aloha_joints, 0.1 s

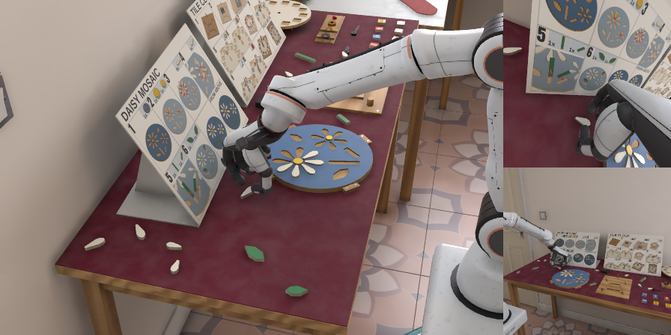R joints 5 6 114 -33 41 32, 605 -69 11, -11 7 -99, 84 -52 -13, 16, tips 24 40 155, 25 93 157, 9 62 105, -14 57 94, -30 55 85. Torso joints 321. Base. Camera 214 1032 969, 26 -75 -61, -95 -31 -3
[0.080, 0.099, 1.995, -0.581, 0.713, 0.565, 0.12, 0.024, 0.040, 0.155, 0.025, 0.093, 0.157, 0.009, 0.062, 0.105, -0.014, 0.057, 0.094, -0.030, 0.055, 0.085, 0.321, 0.000, 0.000, 0.000]

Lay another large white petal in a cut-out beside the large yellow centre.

[0.081, 0.101, 1.997, -0.581, 0.708, 0.570, 0.11, 0.024, 0.043, 0.155, 0.025, 0.090, 0.157, 0.009, 0.062, 0.105, -0.014, 0.057, 0.093, -0.030, 0.055, 0.084, 0.321, 0.000, 0.000, 0.000]
